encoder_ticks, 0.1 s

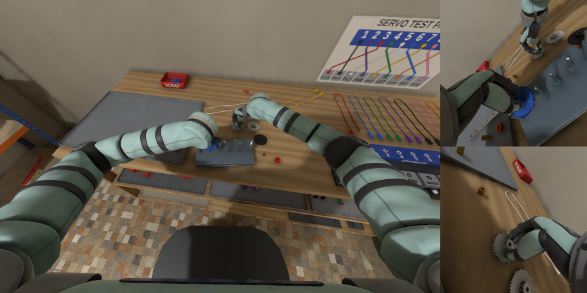R joints 66 31 -58 67 67 -59 37, 636 -77 18, 0 0 -100, 88 47 0, 21, tips 12 22 105, 20 56 106, 5 56 105. L joints 62 33 -57 116 71 -124 123, 471 46 100, 1 0 -100, -100 -4 -1, 10, tips 13 -26 104, 21 -48 105, 5 -51 105. Torso joints 236. Base. Head 1 48. Camera 141 1 549, 56 1 -83, 1 -100 0
2796,2399,1394,2812,2814,1379,2474,21,12,22,105,20,56,106,5,56,105,2748,2426,1396,3368,2856,634,3445,10,13,-26,104,21,-48,105,5,-51,105,236,0,0,2048,2057,2594

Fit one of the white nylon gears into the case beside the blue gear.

2796,2397,1393,2807,2814,1382,2470,11,12,28,105,20,50,106,5,51,105,2743,2425,1393,3363,2843,646,3437,0,15,-38,101,19,-42,103,5,-45,102,236,0,0,2048,2057,2594
